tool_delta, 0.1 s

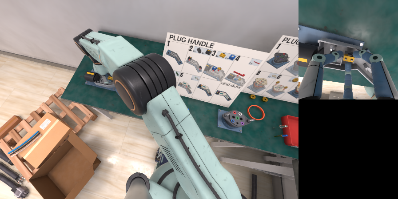R -225 593 369, 2 100 3, 87 0 -50, 29, tips 0 -23 146, 19 11 145, -19 11 145. Base. Camera 642, 0 93 36, 100 0 0

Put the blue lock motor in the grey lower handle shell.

R500500500500500500505t500498501i502501500m498501501 B500500500
